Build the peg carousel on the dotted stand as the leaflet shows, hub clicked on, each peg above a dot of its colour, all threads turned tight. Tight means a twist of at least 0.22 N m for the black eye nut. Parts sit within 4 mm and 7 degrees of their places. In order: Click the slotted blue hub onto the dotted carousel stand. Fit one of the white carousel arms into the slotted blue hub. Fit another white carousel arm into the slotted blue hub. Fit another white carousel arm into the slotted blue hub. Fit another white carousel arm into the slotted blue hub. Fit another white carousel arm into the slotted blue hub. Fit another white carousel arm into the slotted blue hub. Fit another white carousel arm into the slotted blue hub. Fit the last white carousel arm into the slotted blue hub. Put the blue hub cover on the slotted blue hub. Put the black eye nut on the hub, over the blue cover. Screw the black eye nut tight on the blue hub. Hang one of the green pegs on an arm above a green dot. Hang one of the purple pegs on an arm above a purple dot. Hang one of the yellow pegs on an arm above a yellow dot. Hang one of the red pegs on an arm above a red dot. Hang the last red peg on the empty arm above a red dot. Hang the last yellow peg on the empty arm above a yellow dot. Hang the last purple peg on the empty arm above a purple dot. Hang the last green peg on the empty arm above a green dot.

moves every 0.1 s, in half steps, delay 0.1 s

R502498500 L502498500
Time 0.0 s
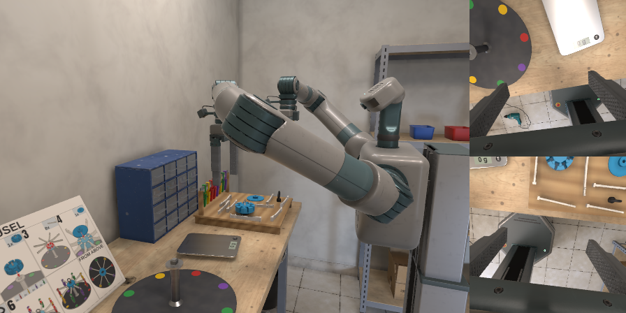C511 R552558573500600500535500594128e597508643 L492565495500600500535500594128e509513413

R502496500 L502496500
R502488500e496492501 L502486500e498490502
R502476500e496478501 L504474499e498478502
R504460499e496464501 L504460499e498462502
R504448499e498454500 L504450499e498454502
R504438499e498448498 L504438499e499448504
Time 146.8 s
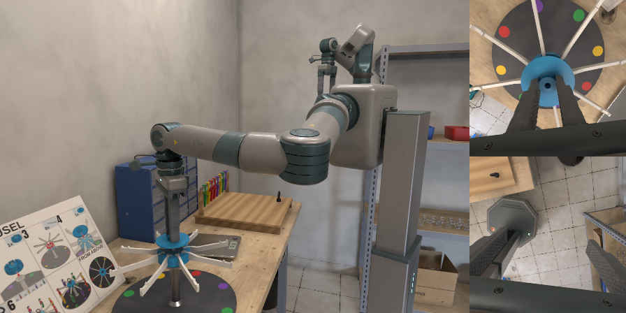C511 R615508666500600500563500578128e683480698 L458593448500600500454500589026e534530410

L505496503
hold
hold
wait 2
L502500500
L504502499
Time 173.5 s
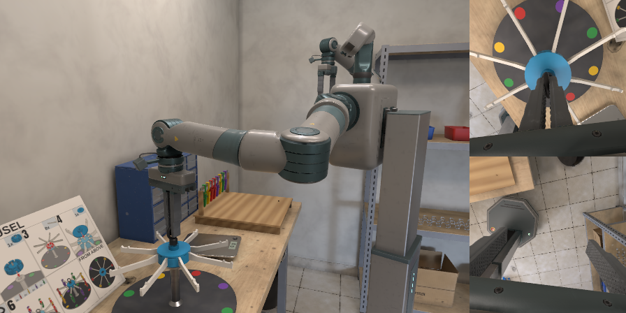C511 R615508666500600500563500578128e683480698 L459590449500600500427500569007e534529410

L502498502500644500500
L502498502500644500500
L503498504500644500500e498496500
L501498504500644500500
L501498504502642500500
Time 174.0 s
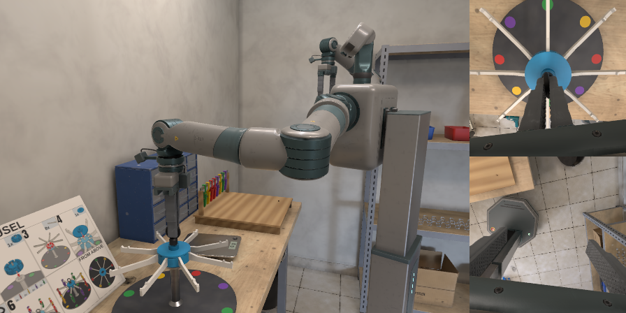C511 R615508666500600500563500578128e683480698 L459590448500600500522500598007e534527410

L501498506502642500500e496492501
L503498506500644500500
L503498506500644500500e500500500
L503498506500644500500
L503498507500644500500e498496500
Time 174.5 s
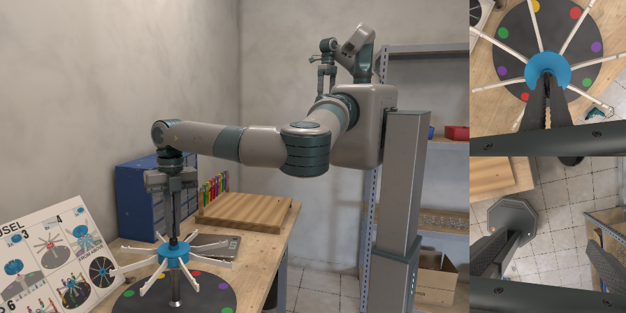C511 R615508666500600500563500578128e683480698 L459591448500600500591500541007e534526410

L503498507500644500500e498496500
L505498507500644500500e498496500
L505498507500644500500e498496500
L505498507500644500500e498496500
L507498507500644500500e498494500
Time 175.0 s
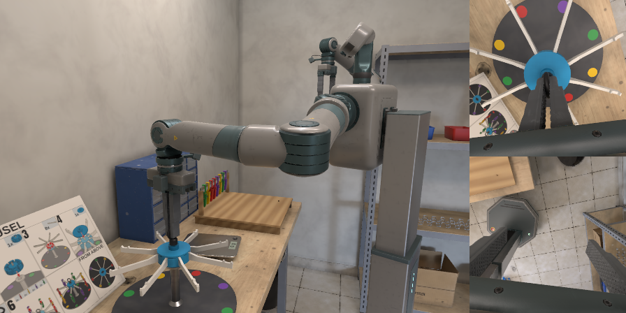C511 R615508666500600500563500578128e683480698 L458591448500600500576500435007e534525410

L507498507500644500500e498496500
L507498505500644500500e498496500
L507498505500620500500
L507498505500576500500
hold
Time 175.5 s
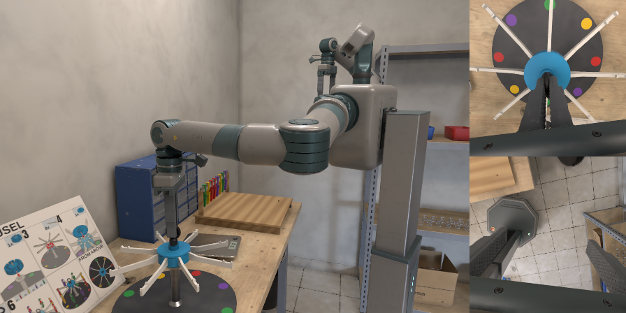C511 R615508666500600500563500578128e683480698 L458591449500600500485500401007e534524410

hold
hold
hold
L504496501
hold
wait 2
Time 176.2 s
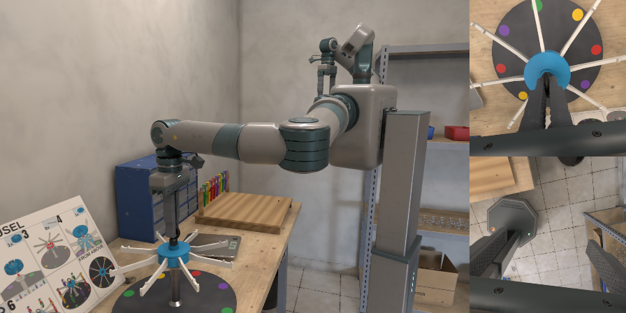C511 R615508666500600500563500578128e683480698 L458591449500600500470500405007e534524410

L504498501500500500500
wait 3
L504498499500500500540
L504498499500500500540
L504498499500500500540
L502496500500498500516
hold
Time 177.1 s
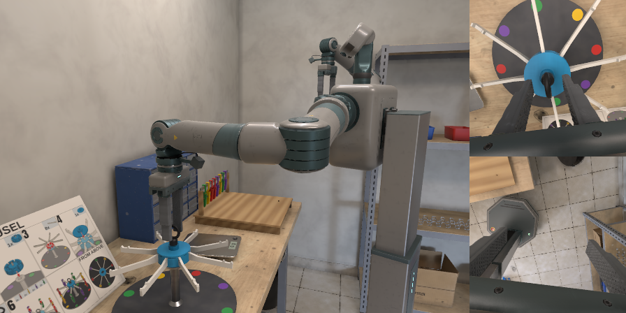C511 R615508666500600500563500578128e683480698 L458591449500600500469500405049e534524410

hold
hold
L504498501500472500500
L507500503500430500500e502506500
L507500503500392500500
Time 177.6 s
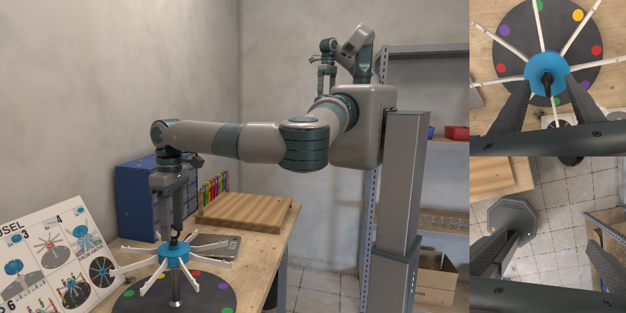C511 R615508666500600500563500578128e683480698 L458591449500600500473500404056e534523410

L506498501500370500500
L504498501500360500500e500502500
L504498501500358500500
L504498499500356500500e502508500
L502498500500356500500
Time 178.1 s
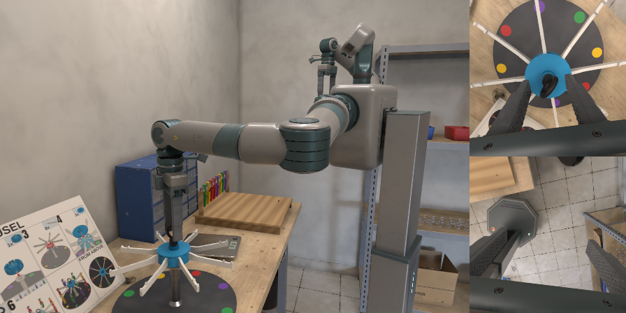C511 R615508666500600500563500578128e683480698 L459591449500600500557500418056e534524410

L502498500500356500500e498512502
L502498500500358500500
L502498500500358500500
L502498500500358500500e500504500
L502496502500356500500
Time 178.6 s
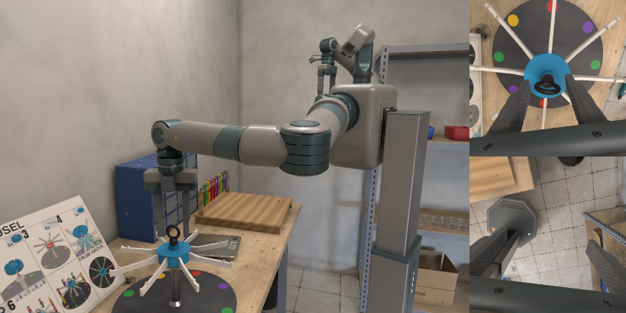C511 R615508666500600500563500578128e683480698 L459591449500600500600500497056e534525410

L502496502500356500500e496512503
L504496501500356500500
L504498499500358500500e496508503
L504498499500358500500
L502498500500358500500e496510503
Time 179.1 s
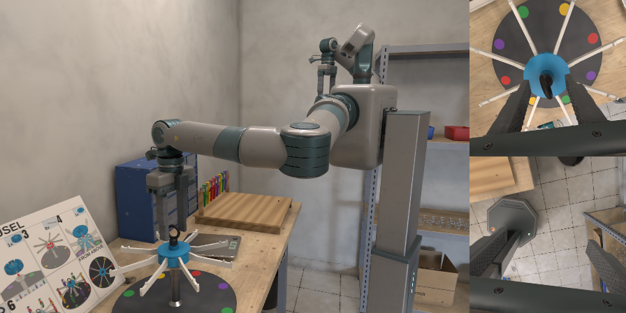C511 R615508666500600500563500578128e683480698 L459591449500600500545500590056e534527410

L502498500500356500500
L502498500500356500500
L502498500500356500500e502506500
L502498500500358500500
L504498499500358500500e498512502
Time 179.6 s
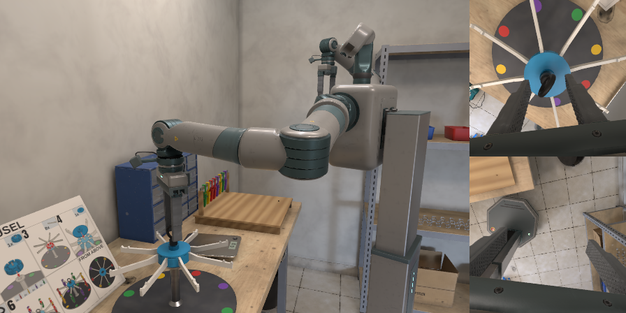C511 R615508666500600500563500578128e683480698 L459591449500600500446500584056e534527410

L504498499500358500500
L504498501500356502500e498510502
L502498502500356502500
L502498502500356502500e498510502
L502496500502356500500
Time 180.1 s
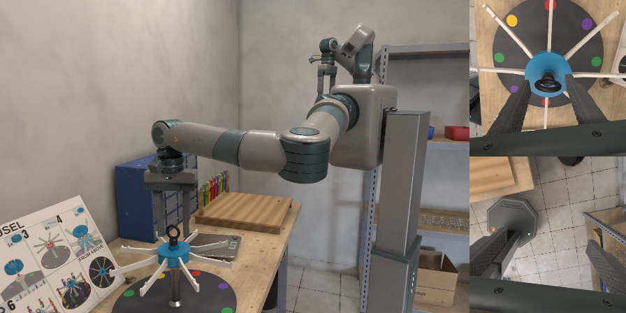C511 R615508666500600500563500578128e683480698 L459591449500600500400500507056e534529410

L504498499502382500500
L504498499500426500500
hold
hold
hold
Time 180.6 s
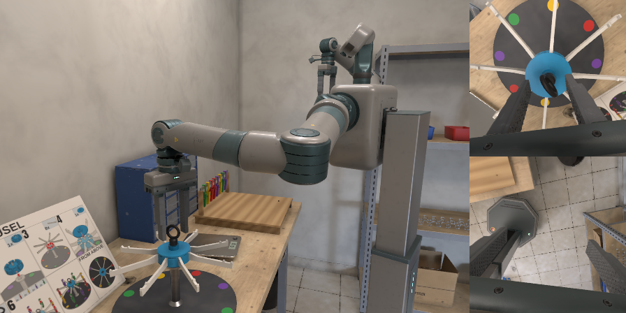C511 R615508666500600500563500578128e683480698 L459591449500600500428500431056e534530410

hold
L502498500500500500460
L502498500500500500460
L502498500500500500460
L504498501500500500482
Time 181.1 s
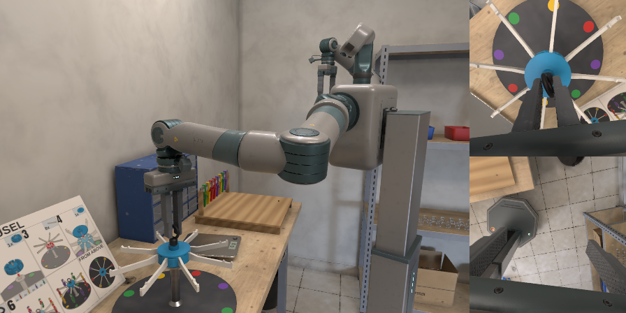C511 R615508666500600500563500578128e683480698 L459591449500600500429500430014e534529410

hold
hold
L506498501500508500500e502506500
L506498501500546500500e502506500
L506498501500590500500
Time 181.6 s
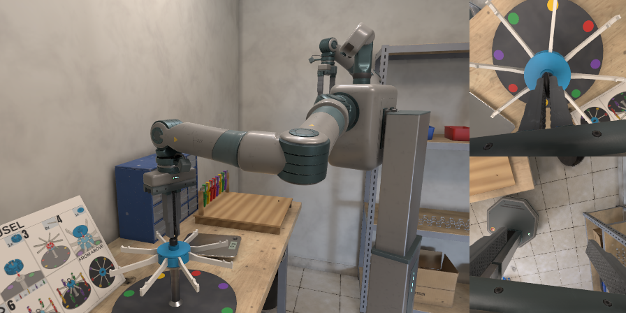C511 R615508666500600500563500578128e683480698 L458591449500600500427500432007e534530410

L506498501500624500500e500498500
L506498501500638500500
L506498501500644500500e500498500
L504498501500644500500
L504498501500646500500
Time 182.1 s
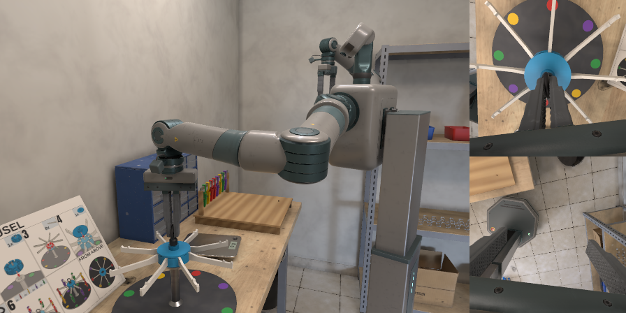C511 R615508666500600500563500578128e683480698 L459591449500600500400500503007e534529410

L504498501500644500500e502492498
L502498502500644500500
L502498502500644500500e498498500
L502498502500644500500
L502498502500644500500e500498500
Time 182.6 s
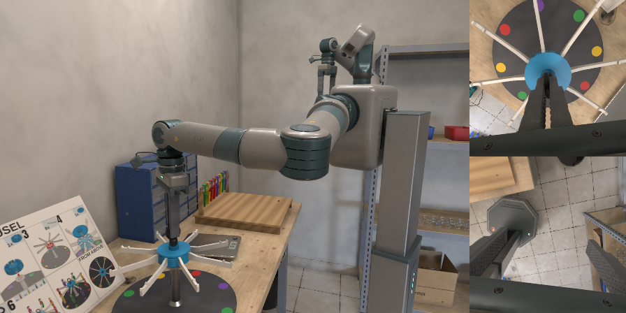C511 R615508666500600500563500578128e683480698 L459591449500600500461500592007e534527410

L502498502500644500500
L503498504500644500500e498496500
L503498504500644500500
L503498504500644500500e498498500
L503498506500644500500
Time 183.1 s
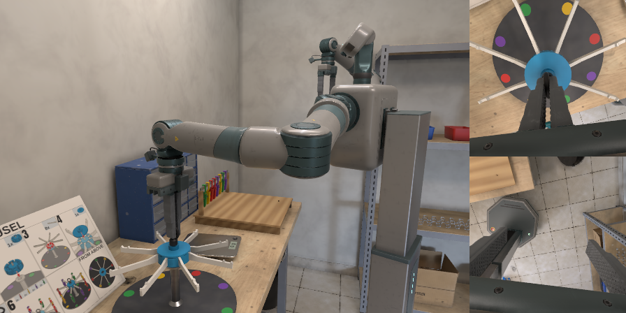C511 R615508666500600500563500578128e683480698 L459591448500600500559500581007e535526410

L503498506500644500500e498496500
L503498506500644500500
L503498506500644500500e498496500
L503498507500644500500
L505498507500644500500e500500500
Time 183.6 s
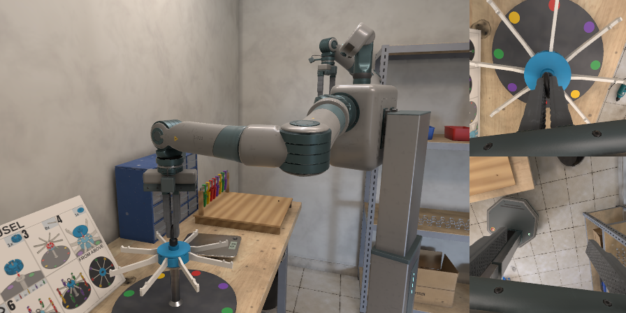C511 R615508666500600500563500578128e683480698 L459591448500600500600500490007e534525410

L505498507500644500500e498496500
L505498507500644500500e498496500
L505498507500644500500e498496500
L507498507500644500500e500500500
L507498505500644500500e500500500
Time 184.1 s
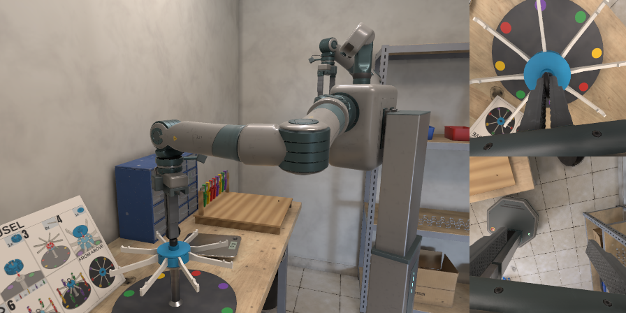C511 R615508666500600500563500578128e683480698 L458591448500600500543500410007e534524410

L507498505500638500500
L507498505500598500500
L507498505500554500500
hold
hold
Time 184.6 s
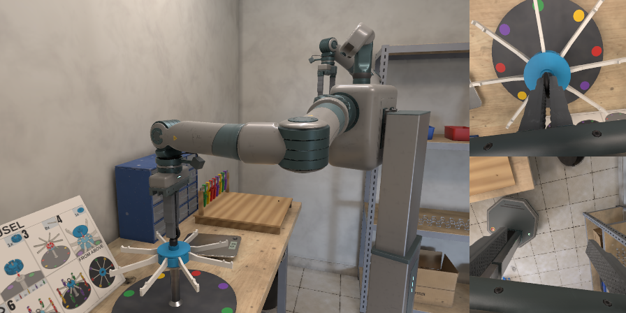C511 R615508666500600500563500578128e683480698 L458591449500600500471500404007e534523410

hold
hold
L504496501
hold
hold
hold
L504496501500500500500
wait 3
L504496501500500500540
L504496501500500500540
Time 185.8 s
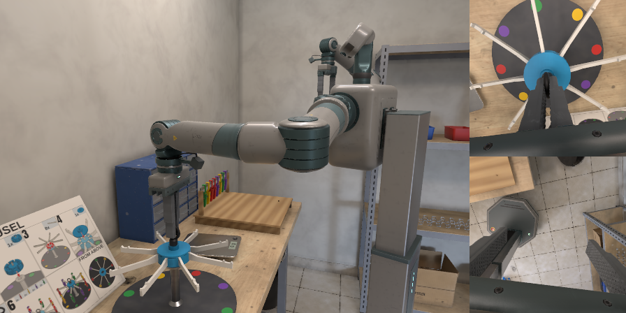C511 R615508666500600500563500578128e683480698 L458591449500600500469500405007e534523410

L504496499500498500540
L502498500
hold
hold
L502498500500490500500
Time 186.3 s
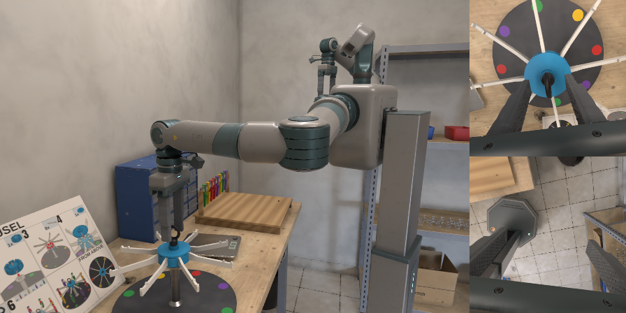C511 R615508666500600500563500578128e683480698 L458591449500600500470500405056e534523410

L504498501500450502500
L507498503500406502500e502504500
L507498503500374500500
L506498501500362500500e502506500
L504498499500358500500
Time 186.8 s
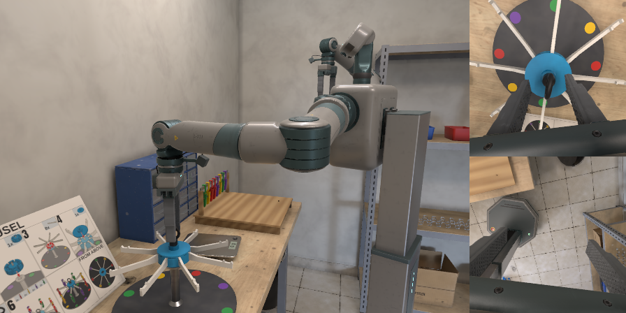C511 R615508666500600500563500578128e683480698 L459591449500600500511500401056e534523410

L502498500500356500500e502506500
L502498500500356500500
L502498500500356500500e496512503
L504498499500358500500
L504498501500358500500
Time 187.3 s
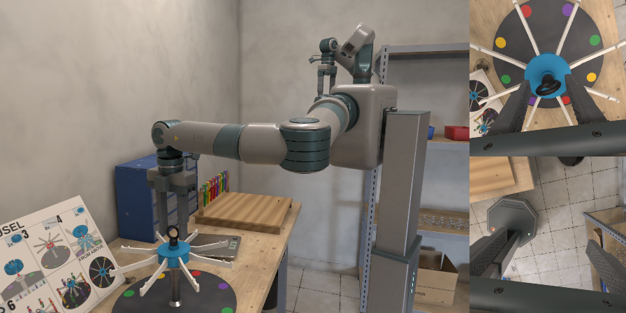C511 R615508666500600500563500578128e683480698 L459591449500600500591500459056e534524410

L504498501500358500500e500502500
L502496502500356500500e500506500
L502496500500356500500
L502498500500356500500e496510503
L502498500500356500500
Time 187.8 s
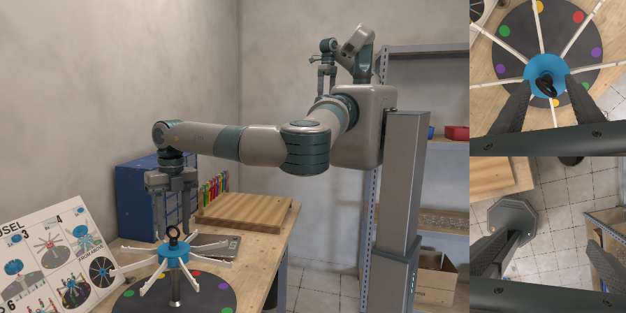C511 R615508666500600500563500578128e683480698 L459591449500600500582500557056e534525410

L502498500500356500500
L504498499500358500500e502506500
L504498499500358500500
L504498499502358500500e498512502
L502498500500356500500
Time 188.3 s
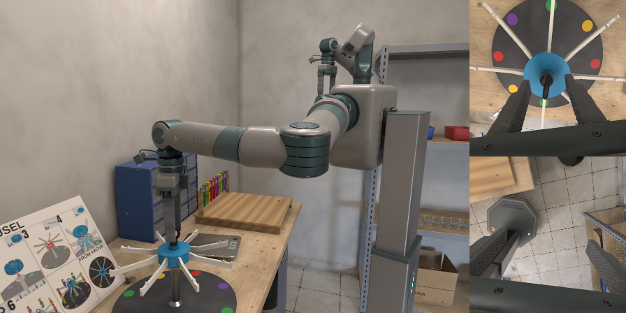C511 R615508666500600500563500578128e683480698 L459591449500600500493500600056e534526410

L502498500500356500500e498512502
L502498500500356500500
L502498502500356502500
L502498502500358502500e502504500
L504498501500358500500e498512502
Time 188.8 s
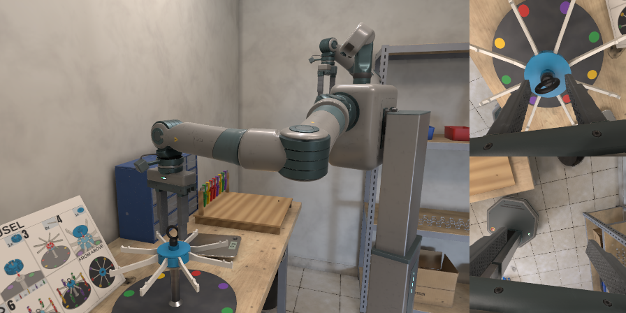C511 R615508666500600500563500578128e683480698 L459591449500600500411500545056e534528410

L504496499502358500500
L504498499500356500500
L502498500500366500500e502506500
L502498500500406500500
hold
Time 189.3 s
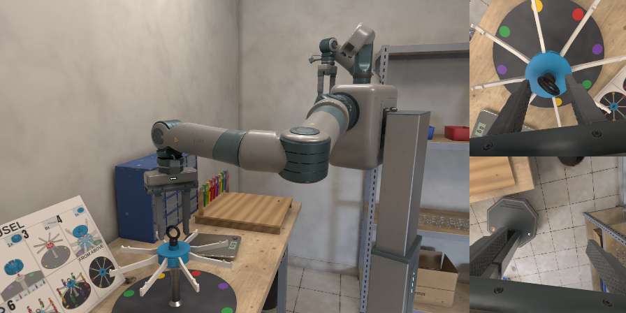C511 R615508666500600500563500578128e683480698 L459591449500600500415500447056e534529410

hold
hold
hold
L504498501500500500460
L504498501500500500460
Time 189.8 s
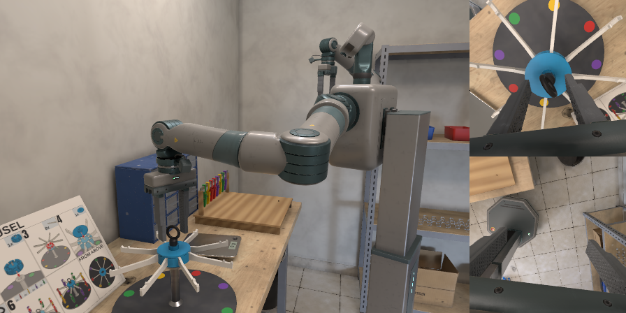C511 R615508666500600500563500578128e683480698 L459591449500600500428500430056e534530410

L502498502500500500460
L504498501500500500483
hold
hold
hold
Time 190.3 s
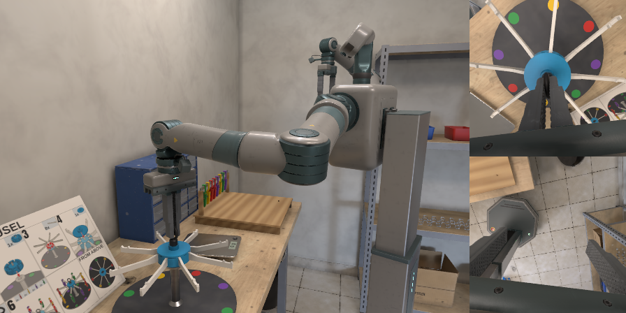C511 R615508666500600500563500578128e683480698 L458591449500600500429500430007e534530410

L506498501500530500500
L506498501500574500500e500498500
L506498501500614500500
L506498501500634500500e498496500
L504498501500642500500
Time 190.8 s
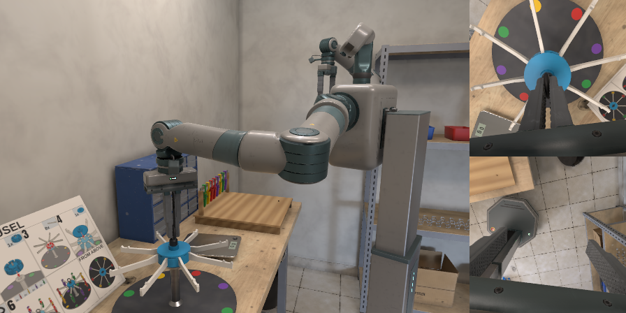C511 R615508666500600500563500578128e683480698 L458591449500600500410500456007e534529410

L504498501500644500500e498496500
L504498501500644500500
L504498501500644500500e498496500
L504498501500644500500
L502498502500644500500e496494501
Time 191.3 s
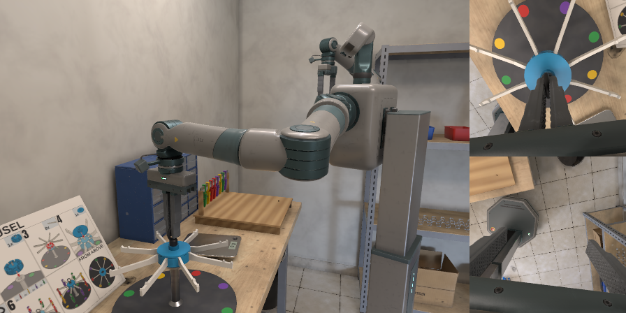C511 R615508666500600500563500578128e683480698 L459591449500600500422500562007e534528410

L502498502500644500500
L502498502500644500500e498496500
L503498504500644500500
L503498504500644500500e498498500
L503498504500644500500
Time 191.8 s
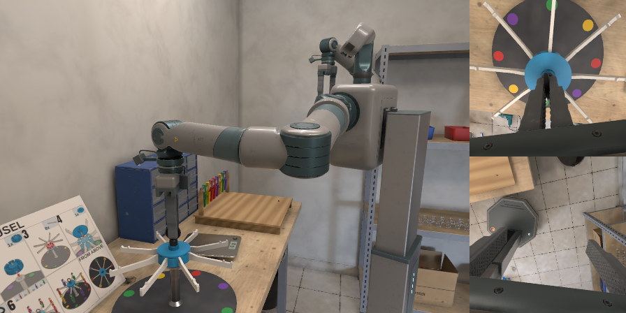C511 R615508666500600500563500578128e683480698 L459591448500600500514500599007e534526410

L503498504500644500500e498498500
L503498504500644500500
L503498506500644500500e498496500
L503498506500644500500
L503498506500644500500e498496500
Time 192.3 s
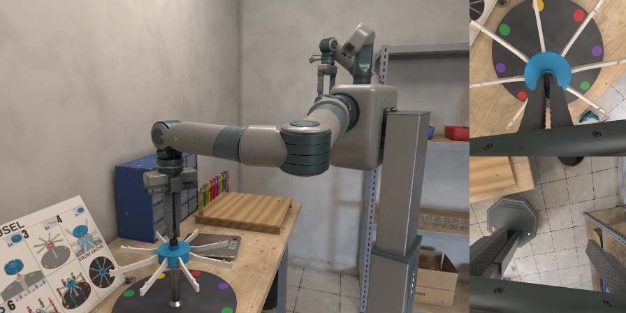C511 R615508666500600500563500578128e683480698 L459591448500600500592500539007e534525410

L503498506500644500500
L505498505500644500500e500500500
L505498505500644500500
L505498505500644500500e500498500
L505498505500644500500
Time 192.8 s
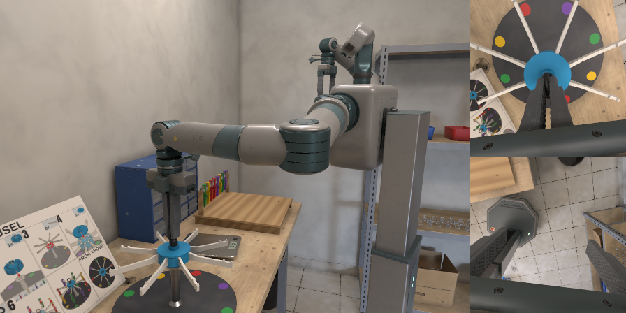C511 R615508666500600500563500578128e683480698 L458591448500600500586500449007e534524410

L505498505500644500500e498496500
L507498505500644500500
L507498505500642500500e500500500
L507498505500614500500
L507498505500570500500
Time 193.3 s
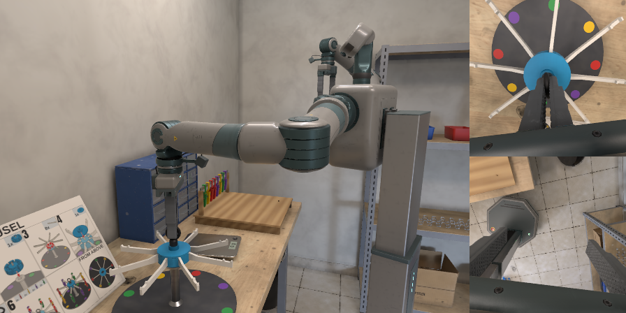C511 R615508666500600500563500578128e683480698 L458591448500600500500500400007e534523410

hold
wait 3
L504496501
hold
hold
hold
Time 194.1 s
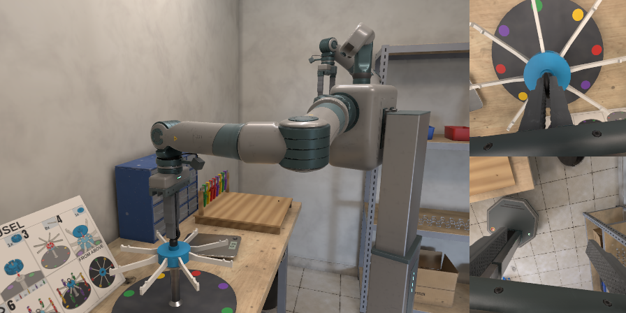C511 R615508666500600500563500578128e683480698 L458591449500600500470500405007e534523410

L504496501500500500500
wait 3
L504496501500500500540
L504496501500500500540
L502498500500498500531
hold
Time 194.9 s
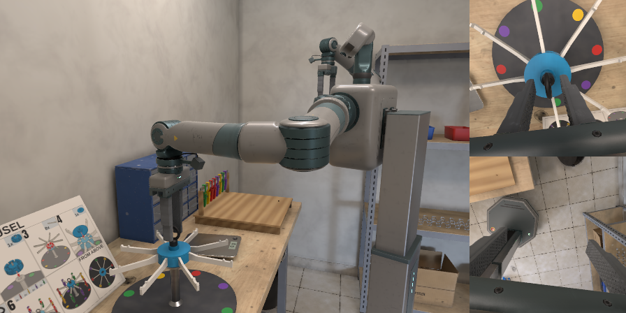C511 R615508666500600500563500578128e683480698 L459591449500600500469500405047e534523410

hold
L504498501500470500500
L506498501500428500500e502504500
L507496503500392500500
L504498501500374500500e502506500
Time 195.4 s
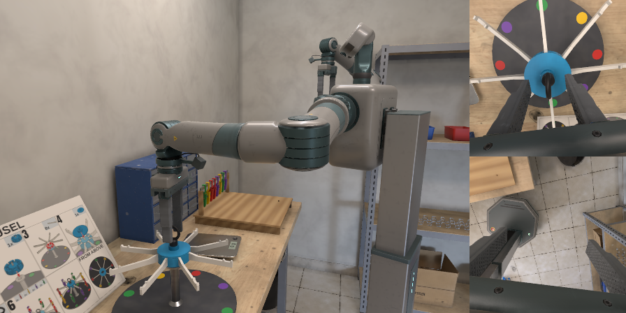C511 R615508666500600500563500578128e683480698 L459591449500600500484500401056e534523410

L504498501500368500500
L502498500500368500500e500504500
L502498500500368500500
L502498500500368500500e502508500
L504498499500366500500
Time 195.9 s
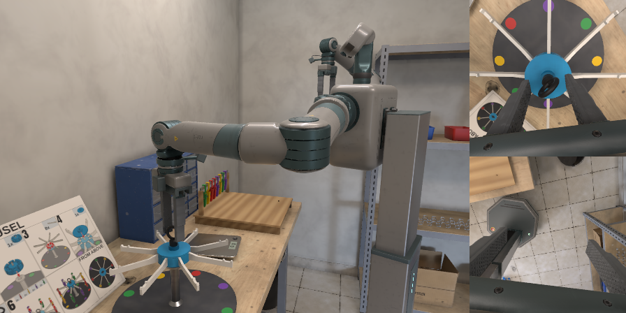C511 R615508666500600500563500578128e683480698 L459591449500600500570500428056e534523410

L504498499500366500500e502506500
L504498501500366500500
L502496502500368500500e494506503
L502496502500368500500
L502496500500368500500e496510503
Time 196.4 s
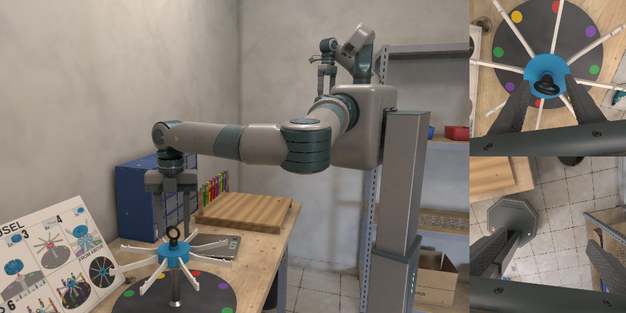C511 R615508666500600500563500578128e683480698 L459591449500600500600500507056e535524410

L502498500500396500500
L502498500500438500500
hold
hold
hold
